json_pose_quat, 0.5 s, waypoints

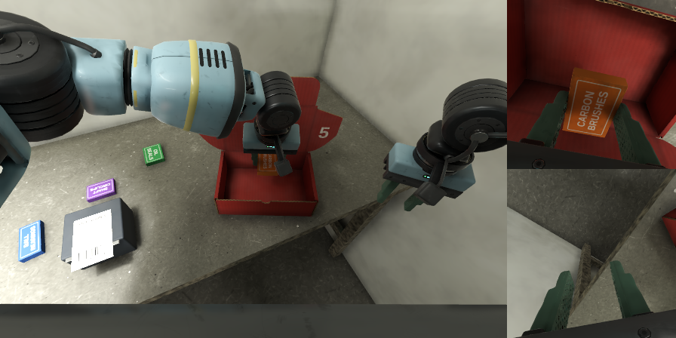R 402 -281 150, 0 1 -100, 36 93 1, 40. L 532 -34 117, 23 1 -97, 2 100 1, 49. Base. Head 0 52. Camera 170 0 545, 62 0 -79, 0 -100 0
{"right": {"position": [0.402, -0.281, 0.150], "rotation": [0.001, -0.186, -0.983, -0.004], "gripper": 0.040}, "left": {"position": [0.532, -0.034, 0.117], "rotation": [0.116, 0.012, 0.993, 0.006], "gripper": 0.049}, "base": [0.000, 0.000, 0.000], "head": [0.001, 0.907]}

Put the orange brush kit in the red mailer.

{"left": {"position": [0.534, -0.043, 0.114], "rotation": [0.118, 0.015, 0.993, 0.003], "gripper": 0.046}, "head": [0.003, 0.905]}
